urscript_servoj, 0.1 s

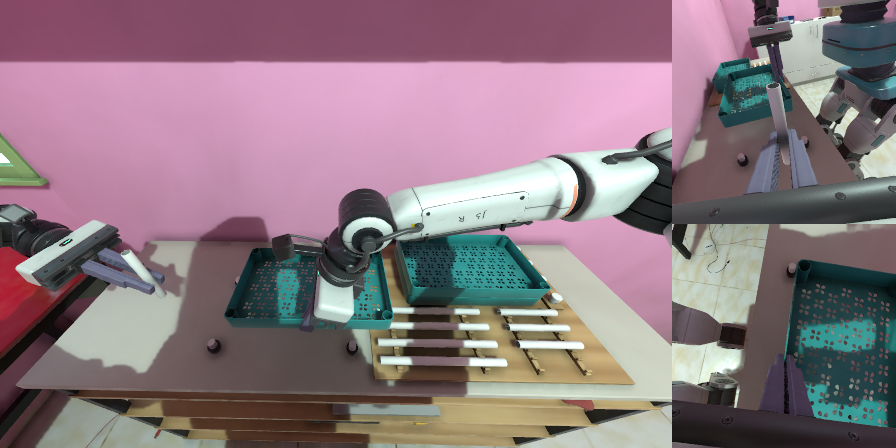R joints 101 20 -103 112 -84 58 1, 361 53 108, 0 34 -94, 100 -2 -1, 2. L joints 70 68 -81 58 149 -103 70, 420 361 150, -17 -89 -42, -98 19 0, 13. Torso joints 299. Base. Head 0 40. Camera 155 0 518, 77 0 -64, 0 -100 0
servoj([1.7615, 0.3428, -1.8026, 1.9525, -1.4620, 1.0082, 0.0231]) # right
rq_move(251) # right
servoj([1.2250, 1.1829, -1.4105, 1.0162, 2.6037, -1.8036, 1.2264]) # left
rq_move(228) # left
set_torso([0.299])
set_base([0.000, 0.000, 0.0000])
set_head([0.0011, 0.6909])

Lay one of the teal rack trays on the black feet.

servoj([1.7273, 0.2034, -1.8117, 1.8860, -1.5244, 0.9787, 0.1145]) # right
rq_move(254) # right
servoj([1.2243, 1.1836, -1.4105, 1.0177, 2.6047, -1.8026, 1.2265]) # left
rq_move(255) # left
set_base([0.000, 0.000, -0.0001])
